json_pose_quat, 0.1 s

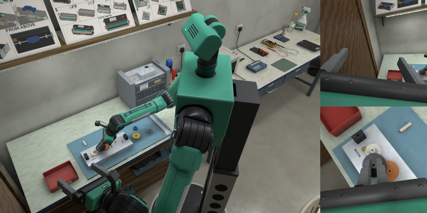R 585 -47 113, 52 18 -84, 33 -94 0, 12. L 398 466 623, 89 -45 -7, -44 -82 -38, 110. Base. Camera 101 849 1278, 11 -74 -66, -99 -17 2
{"right": {"position": [0.585, -0.047, 0.113], "rotation": [0.048, -0.944, -0.161, -0.283], "gripper": 0.012}, "left": {"position": [0.398, 0.466, 0.623], "rotation": [0.027, 0.667, -0.302, 0.681], "gripper": 0.110}, "base": [0.000, 0.000, 0.000]}

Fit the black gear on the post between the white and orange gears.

{"right": {"position": [0.586, -0.045, 0.108], "gripper": 0.000}, "left": {"rotation": [0.026, 0.666, -0.302, 0.681]}}
